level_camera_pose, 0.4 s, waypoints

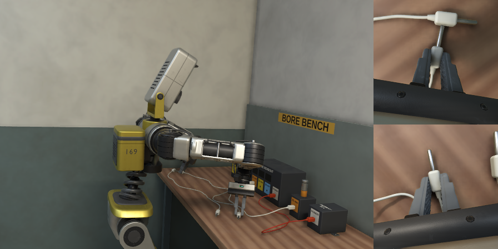R 252 543 1404, -9 91 -41, -98 0 21, 16. L 3 544 2022, -36 91 21, 50 0 87, 15. Base. Camera 560, 1 13 99, 100 -6 0
R563636601491591459402500521016 L501636756464591521550500587015 B500500500

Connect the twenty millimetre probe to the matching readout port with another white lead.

R564630602494591458401500514000 L502631755466591525558500581000
